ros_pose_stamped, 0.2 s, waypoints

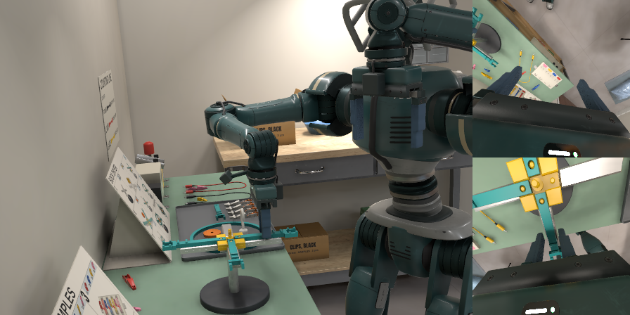R 417 -118 1003, 0 -1 -100, -55 -84 1, 29. L 433 238 1272, 0 0 -100, 0 100 0, 110. Base. Camera 1218 805 1476, -60 -76 -23, -77 63 -7
right_pose: {position: {x: 0.4166, y: -0.1178, z: 1.0030}, orientation: {x: 0.958, y: -0.286, z: 0.002, w: 0.004}}
right_gripper: {position: 0.0287}
left_pose: {position: {x: 0.4332, y: 0.2381, z: 1.2720}, orientation: {x: -0.001, y: 1.000, z: 0.000, w: 0.000}}
left_gripper: {position: 0.1100}
base: {forward: 0.0000, left: 0.0000, turn_left: 0.000}

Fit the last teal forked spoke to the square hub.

right_pose: {position: {x: 0.4078, y: -0.1355, z: 1.0216}, orientation: {x: 0.950, y: -0.313, z: 0.004, w: 0.004}}
right_gripper: {position: 0.0247}
left_pose: {position: {x: 0.4331, y: 0.2382, z: 1.2720}, orientation: {x: -0.001, y: 1.000, z: 0.000, w: 0.000}}
